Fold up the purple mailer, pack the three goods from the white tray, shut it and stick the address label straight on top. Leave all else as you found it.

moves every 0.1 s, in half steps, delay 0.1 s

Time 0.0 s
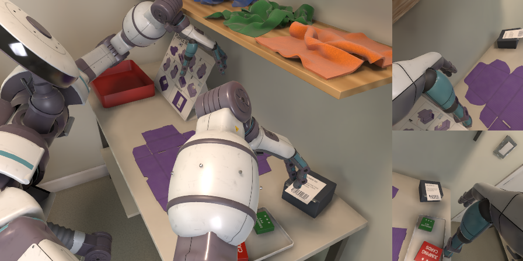C535 R540635387500600500600500509119t521486652i530630654m506630655e488619279 L504623514500600499400500491119t522514652i530370654m506370654e407627581

hold
B499498504
B496492515
B492484531
B488476546
B485470557
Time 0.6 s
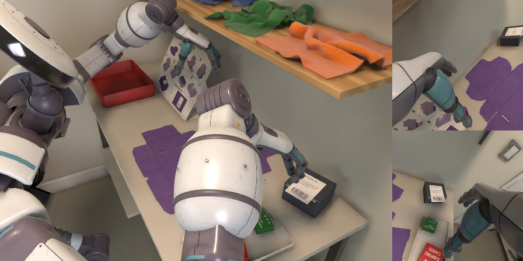C535 R540635393499600499599501515119t521486652i530630654m506630655e492619281 L497623518499600499401499486119t522514652i530370654m506370654e399627579

B483466565
B482464568
B483465567
B485468561
B487473552
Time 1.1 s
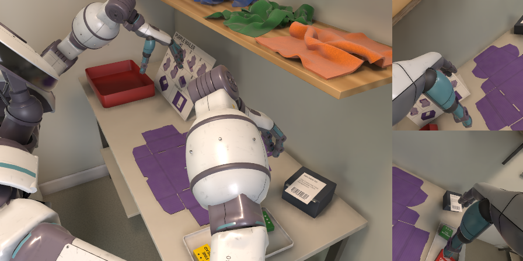C535 R532635413500600499593500537119t521486652i530630654m506630655e511619293 L463623525500600499407500464119t522514652i530370654m506370654e355627564

B490480539
B494488524
hold
hold
hold
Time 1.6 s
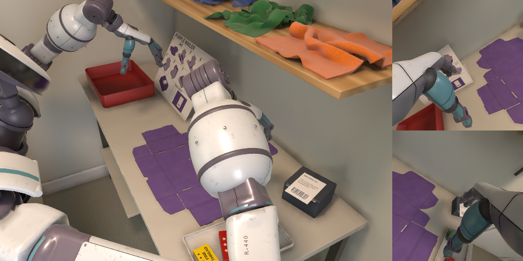C535 R528635422500600499589500546119t521486652i530630654m506630655e520619302 L448623526500600499411500455119t522514652i530370654m506370654e332627552

hold
hold
hold
Li499500500m500505500
Li497500500m500529496
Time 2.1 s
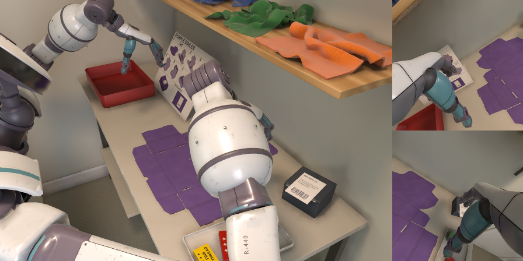C535 R528635422500600499589500545119t521486652i530630654m506630655e520619302 L448623527500600499411500455119t522514652i530370654m506370654e333627552

Li494500499m501560476
Li493500499m502562452
Lm502539449
Lm502515469
hold
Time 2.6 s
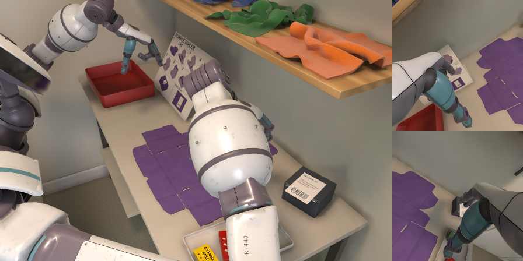C535 R528635422500600499589500545119t521486652i530630654m506630655e520619302 L448623527500600499411500455087t522514652i522371653m508443603e333627552

Lm500502493
hold
hold
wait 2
Ri499500500m500492500
Ri496500500m500468494
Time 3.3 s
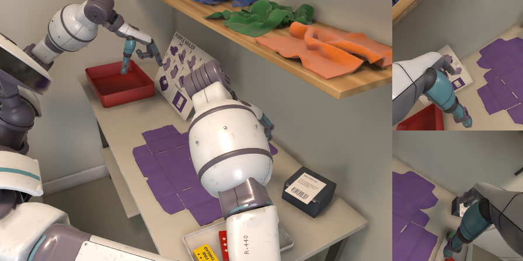C535 R528635422500600499589500545119t521486652i530630654m506630655e520619302 L448623527500600499411500455085t522514652i522370653m508445593e333627552

Ri493500499m501439471
Ri493500499m502438446
Rm502463453
hold
Rm501497491
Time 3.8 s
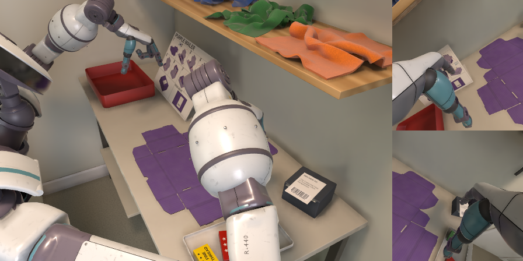C535 R528635422500600499589500545086t521486652i522629653m508557605e520619302 L448623527500600499411500455085t522514652i522370653m508445593e333627552

Rm501499493
hold
hold
hold
R504514507502496499500t500502501i500491502 L516520499502504499500t500498501i500509502
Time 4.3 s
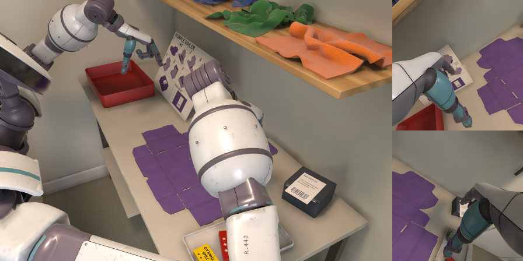C535 R528635422500600499589500545085t521486652i521629653m509555593e520619302 L448623527500600499411500455085t522514652i522370653m508445593e333627552

R508530512502492499500t500505501i500488502 L533538500501508497500t500495501i500513502
R510540515502488496500t500508501i500487501 L543550501501512497500t500492501i500514501
R511538517502488496500t500511501i500489500 L544548503501512497500t500489501i500511500
R508538516503488498500t500512501i500490500 L542550499501512494500t500488501i500510500
R508536516503490498500t500507499i500490498 L541548497501510494500i500510498
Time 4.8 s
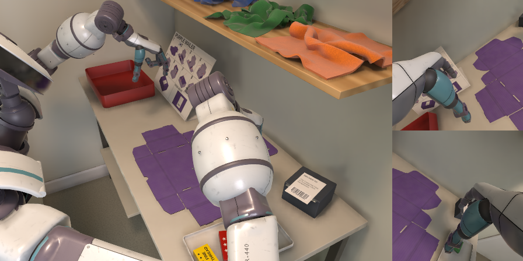C535 R530642425502600501585498552065t522497655i522612654m509555593e519623301 L457632527501600500407501462065t522503655i522389654m508445593e336632552

R510538515503490498500t499505499i500489493 L539548499501510494500t499495499i500510493
R510538515504488495500t500506499i502490487 L542548499502512496500t499494499i501510487
R510540515504488495500t500509500i501496492e494516487 L542550502502512496500t500492500i501504492
R508538516503490498500t500509498i501497492 L543550501501512494500t500492498i501503492
R510536515503490498500t501510491i501497493 L540548500501510494500t501490491i501503493
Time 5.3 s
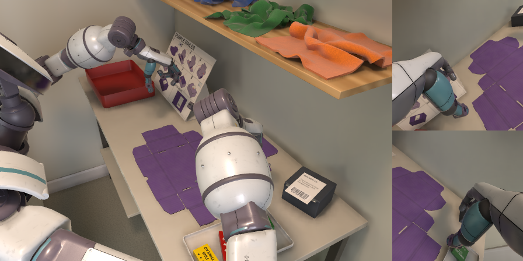C535 R533652429504600503579494560046t521509653i523597643m509555593e518629300 L467645527505600501404505472046t521491653i523403643m508445593e340639552

R508536516503488498500t502511483 L540548500501510494500t502489484
R509540513503488498500t502510490i500498500 L542548499501512497500t502489489i500502500
R509538513503490498500t499508501i501492498m500500497 L542548499501512497500t499492501i501508498m500500497
R510540515502490496500t500499499i500500499m499500500 L542548499501512494500t500501499i500500499m501500500
R510538515504488495500t500499497i500501500m500500501 L540550500501510494500t500500496i500499500m500500501
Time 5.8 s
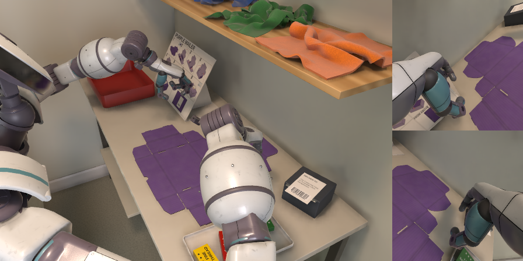C535 R535661433506600506573492567027t523525643i525589636m509555591e517634299 L478657526508600501402508481027t523476643i525411636m508445591e345647551

R508538516505488497500t501498492i499504500 L540550500501510494500t501502493i499496501e517526494
R509536513505490497500 L540548500502510496500
R510536515503490498500i500501500 L540548500502512496500t501500497
R509538513503490498500t500500499e496514498 L540548500501512494500
R508538516502488496500e496512498 L540550500501512494500t500500499
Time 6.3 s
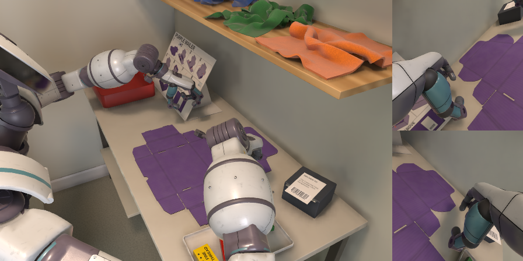C535 R537671437508599509566488574030t524523635i524593636m509555593e516639298 L488669526511599501401511491030t524477635i524407637m508445593e350654549

R507536515502490496500 L538546500502510496500
R505522508503492498500 L525528498501506497500
hold
R500500500 L500500500
hold
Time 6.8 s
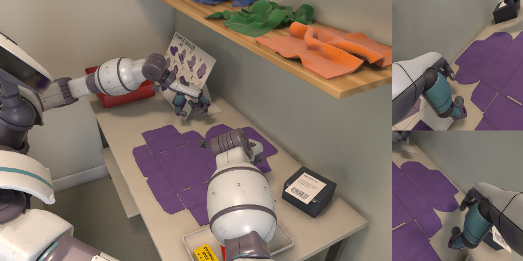C535 R539677440509599511561486578030t524523635i524593637m509555593e515642298 L495677526514599500401514497030t524477635i524407637m508445593e354660547

hold
R500500500
hold
L502500499
hold
hold
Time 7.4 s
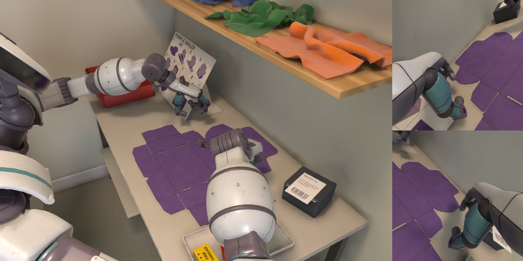C535 R538677440509599511561486578030t524523635i524593637m509555593e515642298 L495677526514599500401514497030t524477635i524407637m508445593e354660547

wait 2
R500502500
L500502500
Re498492501 Le496492498
Re497486499 Le495486496
Re496484500 Le493482497
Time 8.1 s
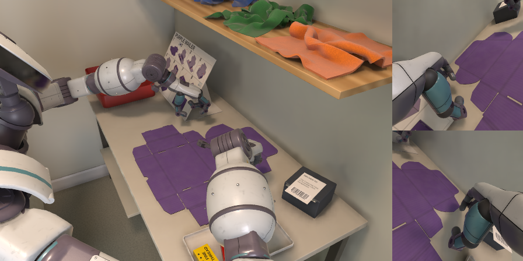C535 R539677440509599511561486578030t524523635i524593637m509555593e515642298 L495677526514599500401514497030t524477635i524407637m508445593e354660547

Re494488499 Le494486494
Re494486499 Le494484494
Re493482500 L501500502e494480494
Re493482500 Le493478493
R500502500e493478500 L500502500e493476493
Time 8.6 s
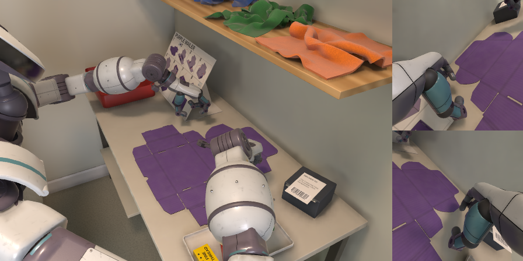C535 R538677440509599511561486578030t524523635i524593637m509555593e514638298 L495677526514599500401514497030t524477635i524407637m508445593e353655546

Re493478500 Le493476493
Re493478500 Le493476493
Re491476501 Le493474493
Re491476501 Le492474491
R500502500e491476501 Le492472491
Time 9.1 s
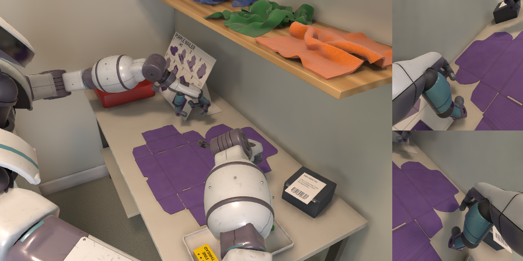C535 R538677440509599511561486578030t524523635i524593637m509555593e512632297 L495677526514599500401514497030t524477635i524407637m508445593e351649544

Re491474501 L500502500e494472490
Re491472501 Le494470490
Re489472502 Le494470490
Re489472502 L498502501e494468490
R500502500e489472502 Le494468490
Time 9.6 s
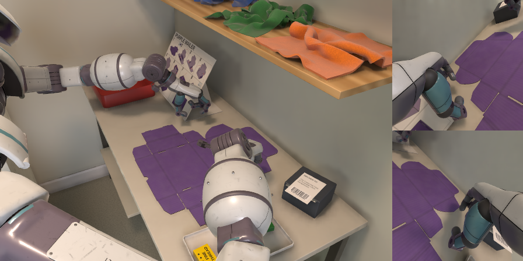C535 R539677440509599511561486578030t524523635i524593637m509555593e510625297 L495677526514599500401514497030t524477635i524407637m508445593e349642542

Re489470502 Le495468489
Re488470503 L500502500e497468488
Re488466503 Le497466488
R499502498e487466506 Le497466488
Re487466506 Le499466487
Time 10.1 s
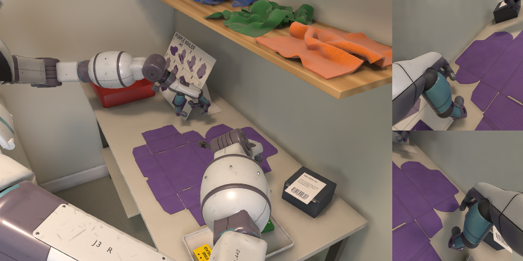C535 R538677440509599511561486578030t524523635i524593637m509555593e506616298 L495677526514599500401514497030t524477635i524407637m508445593e348632538

Re485466507 Le498466485
Re485464507 Le499464484
R500500500500502500500e484464508 Le499464484
Re483462511 L500500500e501464483
Re483460511 Le501462483
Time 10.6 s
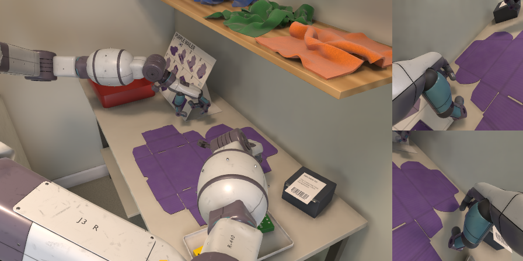C535 R538677440509599511561486578030t524523635i524593637m509555593e503608300 L495677526514599500401514497030t524477635i524407637m508445593e348625535

Re482462509 Le501464483
R499500498e484470508 L498500501e501470483
R500500500e485476507 L500498500e500478486
Re488478508 Le501480487
R502496499e490480506 Le502482489
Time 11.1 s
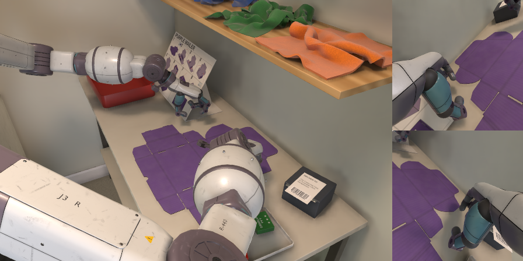C535 R538677440509599511561486578030t524523635i524593637m509555593e499600302 L495677526514599500401514497030t524477635i524407637m508445593e348617531

Re490484504 L501496502
R500496500
R501496502e495492503 L500494500e500492496
R501494502
hold
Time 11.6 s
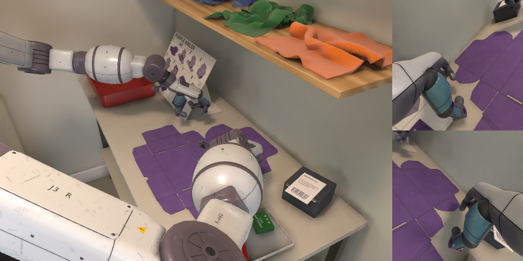C535 R538678439508599511562486578030t524523635i524593637m509555593e497597303 L495677526514599500401514497030t524477635i524407637m508445593e348614529

L500502500
hold
hold
hold
hold
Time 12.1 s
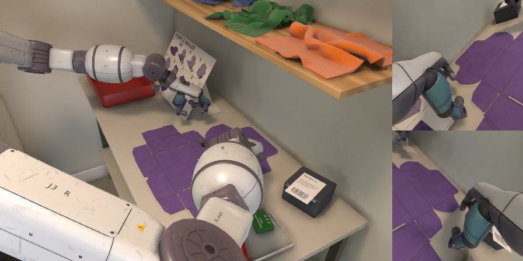C535 R539677440509599511562486578030t524523635i524593637m509555593e497596304 L495677526514599500401514497030t524477635i524407637m508445593e348613529

Le498516489
Le498538475
Le498554463
R500500500 Le499558458
L500498500e503560453
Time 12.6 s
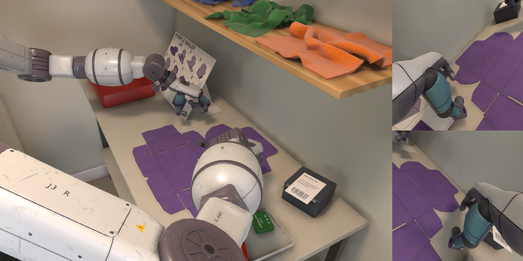C535 R538677440509599511561486578030t524523635i524593637m509555593e497596304 L495677526514599500401514497030t524477635i524407637m508445593e348619525

Le507560451
Le510560449
Le514560444
L502498499e517558442
Le522556438
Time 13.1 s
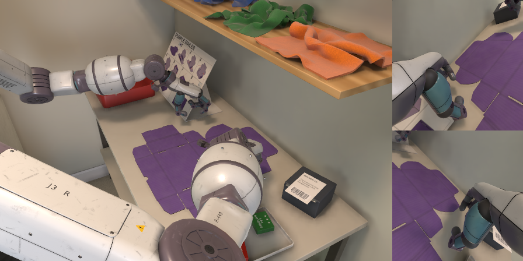C535 R538677440509599511561486578030t524523635i524593637m509555593e497596304 L495677526514599500401514497030t524477635i524407637m508445593e350634512

Le525554434
Le530550431
Le532546432
L500500500e527534449
Le513516475
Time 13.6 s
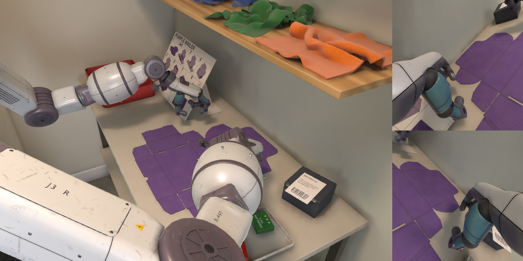C535 R538677440509599511561486578030t524523635i524593637m509555593e497596304 L495677526515599500401515497030t524477635i524407637m508445593e356647496

hold
hold
hold
hold
hold
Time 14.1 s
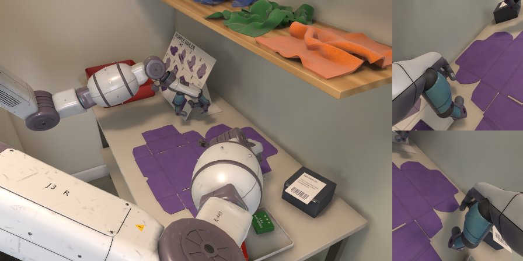C535 R538677440509599511561486578030t524523635i524593637m509555593e497596304 L495677526514599501401514497030t524477635i524407637m508445593e357649493

Re488524496
Re477548493 L500500500
Re470562493
Re466564495
Re464564499
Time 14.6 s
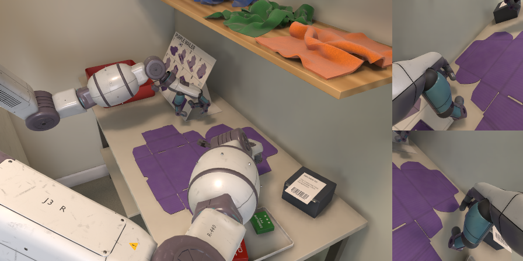C535 R538677440508599511561486578030t524523635i524593637m509555593e493603303 L495677526514599501401514497030t524477635i524407637m508445593e357650493

R500500500e461564501
Re460564504
Re458564508
Re455564512
Re453564516
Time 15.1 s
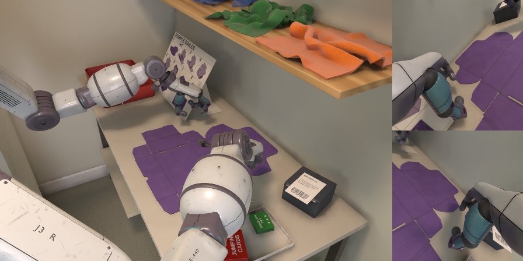C535 R538677440508599511561486578030t524523635i524593637m509555593e484619303 L495677526514599501401514497030t524477635i524407637m508445593e357649493

Re452564518
R502502499e450564522
Re447562529
R500500500e445560533
Re444558538
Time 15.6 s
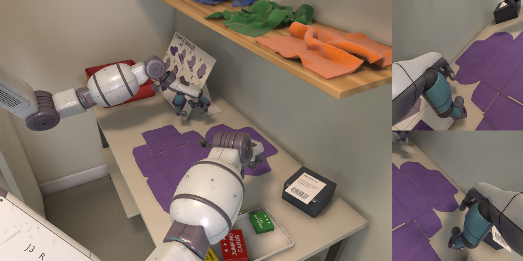C535 R539676440508599512561486578030t524523635i524593637m509555593e472635309 L495676526514599501401514497030t524477635i524407637m508445593e357650493

Re441558542
R500500500e443554548
Re451544543
hold
hold
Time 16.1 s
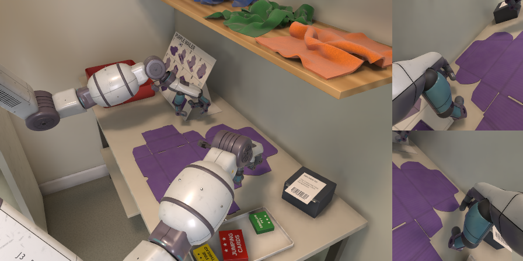C535 R538677440508599512561486578030t524523635i524593637m509555593e458648319 L495677526514599501401514497030t524477635i524407637m508445593e357649493

hold
hold
R496530505 L496532500
R491558513500498500500 L493560504
R491580513 L493582504
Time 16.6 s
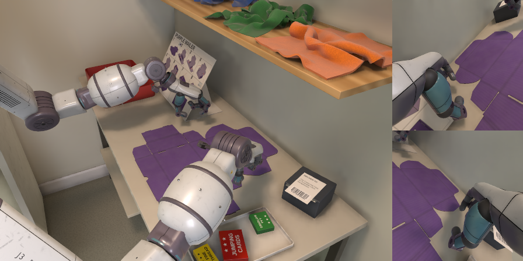C535 R538680440509599511561486578030t524523635i524593637m509555593e457649320 L495680526514599501401514497030t524477635i524407637m508445593e357650493

R496568509500498500500 L498570504
R500550504 L500552500
R498536501 L499536498
R499522498 L502520499
R499520498 L499520498
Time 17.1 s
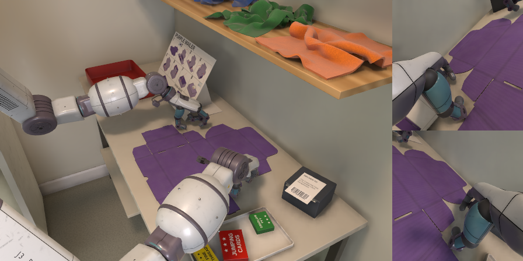C535 R537694442508599511560486579030t524523635i524593637m509555593e453652322 L494694527514599501401514497030t524477635i524407637m508445593e355652490

L499514498
R500506500
hold
L501504502
hold
R499504506 L503504498
R496502512 L506502491
R492500517t501499501 L511500484t501501501
